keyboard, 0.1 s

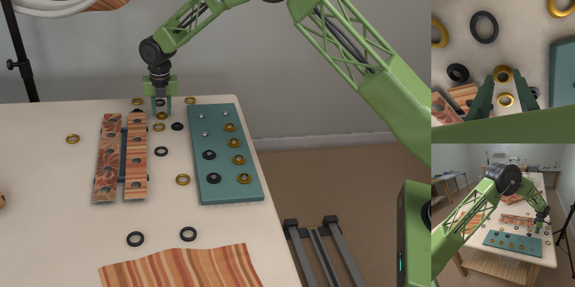R -153 774 1124, 0 100 0, 99 0 13, 38. Base. Camera 784, 2 62 78, 100 -4 0

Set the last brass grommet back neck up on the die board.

> f1
